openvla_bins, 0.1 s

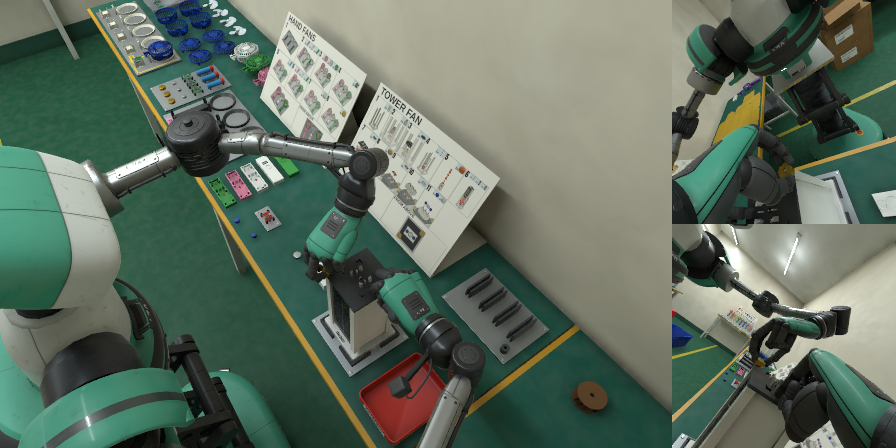R 69 120 846, -36 -3 93, -41 -89 -19, 0, tips 21 44 80, 18 45 124, 6 43 75, -10 40 66, -22 39 59. L -18 77 869, 5 62 78, 67 -60 43, 15, tips 14 -32 124, 24 -58 125, 7 -66 125, -10 -43 56, -22 -41 51. Base. Camera 985, -4 -61 -79

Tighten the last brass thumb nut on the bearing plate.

128 128 128 128 128 128 0 128 128 128 128 128 128 128 128 128 128 128 128 128 128 128 128 128 128 129 127 127 1 128 130 129 128 128 128 128 127 128 128 128 128 128 128 128 128 128 128
